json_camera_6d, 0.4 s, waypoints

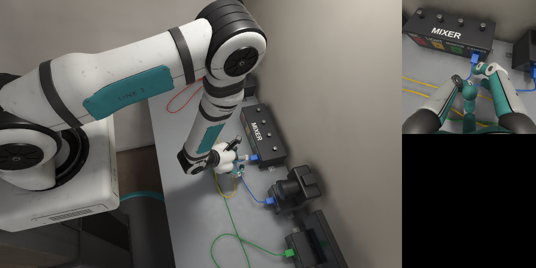R 135 85 941, 65 4 76, -20 97 12, 32, tips 0 16 125, 22 -7 147, 20 28 146, 13 -17 90, -23 -7 146. Base. Camera 936, 0 -50 -87
{"arm": {"position": [0.135, 0.085, 0.941], "rotation": [0.736, 0.231, -0.637, -0.204, 0.972, 0.117], "gripper": 0.032, "thumb": [0.000, 0.016, 0.125], "index": [0.022, -0.007, 0.147], "middle": [0.020, 0.028, 0.146], "ring": [0.013, -0.017, 0.090], "little": [-0.023, -0.007, 0.146]}, "base": [0.000, 0.000, 0.000]}

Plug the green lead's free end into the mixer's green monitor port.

{"arm": {"position": [0.112, 0.084, 0.938], "rotation": [0.853, 0.032, -0.520, 0.028, 0.994, 0.108], "gripper": 0.033, "thumb": [0.000, 0.019, 0.120], "index": [0.021, -0.007, 0.147], "middle": [0.021, 0.028, 0.147], "ring": [0.013, -0.017, 0.093], "little": [-0.024, -0.007, 0.146]}, "base": [0.000, 0.001, 0.000]}
